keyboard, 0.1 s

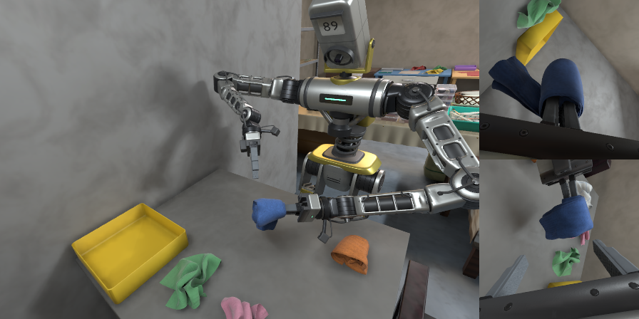R 20 400 684, 1 70 -71, 0 -71 -70, 104. L 67 462 553, -100 -3 0, 2 -87 -50, 4. Base. Camera 637, -4 45 89, 100 8 0

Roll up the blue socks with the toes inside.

-
